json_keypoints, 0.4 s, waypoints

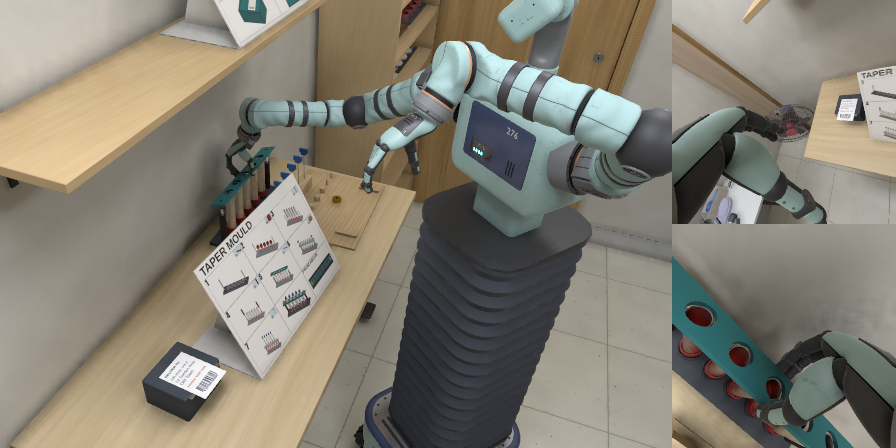R 424 -579 156, -21 18 -96, 62 -73 -27, 40, tips 13 12 105, 18 64 105, 3 64 105. L 440 113 551, 0 0 -100, -100 0 0, 81, tips 13 10 103, 18 -89 104, 3 -90 105. Base. Camera 949 743 1067, -43 -67 -61, -86 51 5
{"right": {"points": [448.5, -600.6, 271.4, 405.1, -556.9, 164.2, 442.2, -600.6, 147.9], "thumb": [13.0, 11.9, 104.8], "index": [18.0, 63.8, 105.5], "middle": [3.2, 64.4, 105.2]}, "left": {"points": [440.0, 112.5, 671.3, 389.3, 112.9, 551.5, 489.9, 113.0, 551.2], "thumb": [12.7, 10.3, 103.3], "index": [17.8, -89.0, 104.3], "middle": [3.4, -89.5, 105.2]}, "base": [0.0, 0.0, 0.000]}

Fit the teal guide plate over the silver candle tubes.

{"right": {"points": [438.2, -588.5, 272.9, 406.6, -558.3, 158.9, 435.2, -591.9, 150.9], "thumb": [13.7, 23.9, 103.5], "index": [17.8, 56.3, 104.4], "middle": [4.3, 61.4, 104.2]}, "left": {"points": [439.8, 112.8, 671.3, 389.2, 113.1, 551.5, 489.8, 113.2, 551.2]}}
